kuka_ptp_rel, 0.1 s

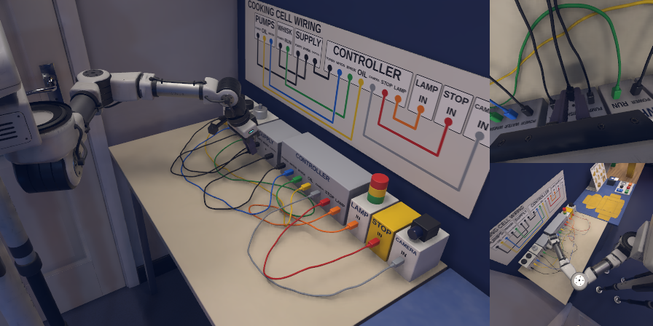R joints -68 91 93 103 -78 -71 -37, 801 144 61, 34 0 -94, 1 100 0, 13. Torso joints 581. Base. Camera 237 -749 715, 43 71 -56, 86 -52 0

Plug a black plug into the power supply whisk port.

PTP_REL {A1 0.17, A2 -0.11, A3 0.00, A4 -0.35, A5 0.07, A6 0.06, A7 0.18}
GRIP(0.0)
